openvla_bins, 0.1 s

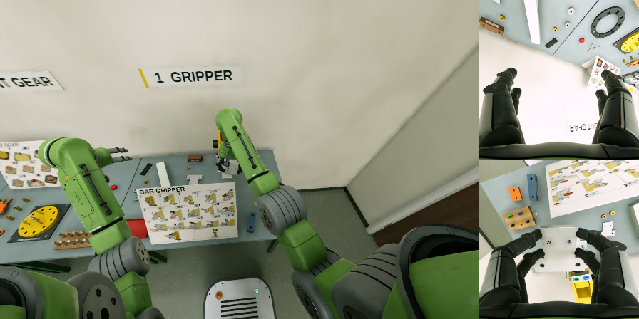R -34 37 710, -1 65 76, -99 -11 9, 49, tips 18 -32 146, 18 33 146, -18 33 146, -18 -33 146. L -523 12 636, -37 11 92, -81 44 -38, 126, tips 18 74 147, 18 -74 147, -18 -74 147, -18 74 147. Base. Camera 1649, 0 -65 -76

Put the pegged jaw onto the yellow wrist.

123 127 126 128 120 119 69 128 128 128 128 128 128 128 128 128 128 128 128 128 128 128 128 128 128 255 128 128 128 128 128 128 128 128 128 128 128 128 128 128 128
